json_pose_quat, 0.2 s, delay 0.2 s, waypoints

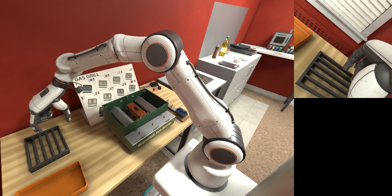R 638 400 917, 5 1 -100, 1 100 1, 64, tips 21 8 177, 21 124 178, 9 62 106, -14 57 94, -31 55 85. Base. Camera 37 399 1401, 58 -58 -57, -67 -74 7
{"arm": {"position": [0.638, 0.400, 0.917], "rotation": [0.027, 0.005, 1.000, 0.003], "gripper": 0.064, "thumb": [0.021, 0.008, 0.177], "index": [0.021, 0.124, 0.178], "middle": [0.009, 0.062, 0.106], "ring": [-0.014, 0.057, 0.094], "little": [-0.031, 0.055, 0.085]}, "base": [0.000, 0.000, 0.000]}

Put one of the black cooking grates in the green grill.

{"arm": {"position": [0.656, 0.463, 0.873], "rotation": [0.012, 0.003, 1.000, 0.011], "gripper": 0.063, "thumb": [0.021, 0.009, 0.177], "index": [0.021, 0.125, 0.178], "middle": [0.009, 0.061, 0.105], "ring": [-0.014, 0.058, 0.094], "little": [-0.030, 0.055, 0.084]}, "base": [0.000, 0.000, -0.001]}
